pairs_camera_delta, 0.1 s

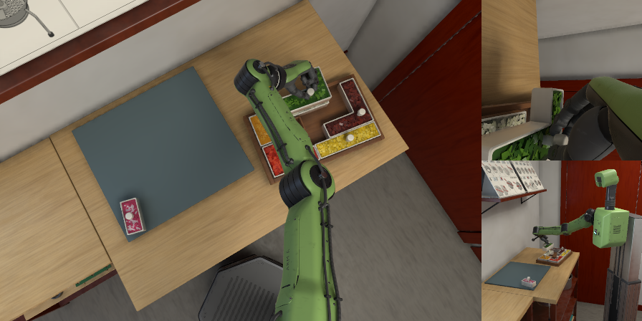R 187 -191 979, 61 48 63, 50 -85 16, 12, tips 16 33 124, 25 58 125, 7 60 125, -10 43 56. Base. Camera 1079, 0 -18 -98

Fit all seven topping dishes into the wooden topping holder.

position x=-1 y=+1 z=-2 rotation rx=+0.1 ry=+0.0 rz=-0.1 grip=-12 thumb thumb_x=+1 thumb_y=+18 thumb_z=-6 index index_x=-2 index_y=-10 index_z=-4 middle middle_x=+0 middle_y=-9 middle_z=-3 ring ring_x=+0 ring_y=-1 ring_z=+1 | base forward=+0 left=+0 turn_left=-4.4
